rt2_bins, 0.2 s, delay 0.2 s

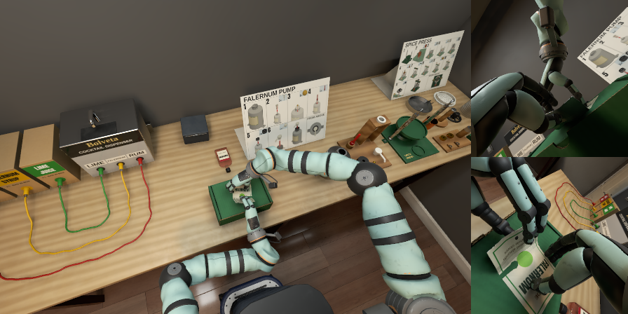R 540 -8 977, 0 0 -100, 8 100 0, 40, tips 13 13 105, 18 66 105, 3 65 105. L 480 -8 994, 86 4 -50, -50 -6 -87, 12, tips 10 -28 103, 17 -52 105, 4 -53 105. Base. Camera 233 150 1797, 47 -20 -86, -32 -95 5

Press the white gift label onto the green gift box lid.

0 128 128 128 128 128 128 129 128 128 127 128 128 128 128 128 128 124 128 128 128 128 128 176 128 129 128 128 128 128 128 128 128 128 128 128
